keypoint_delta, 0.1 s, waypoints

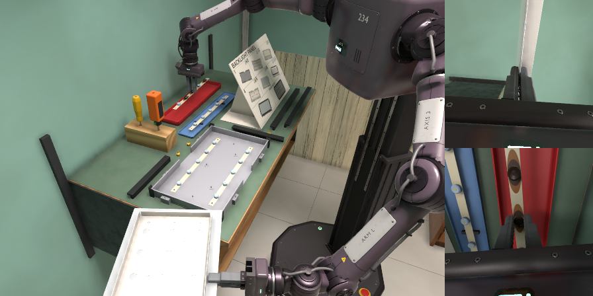R -143 673 1370, 0 100 -1, -92 1 38, 14. L -26 686 425, -100 0 5, 0 -100 0, 1. Base. Camera 755, -1 59 81, 100 1 0

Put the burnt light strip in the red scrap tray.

R497523518486500506513500495 L500501498501501503500492503 B500500500
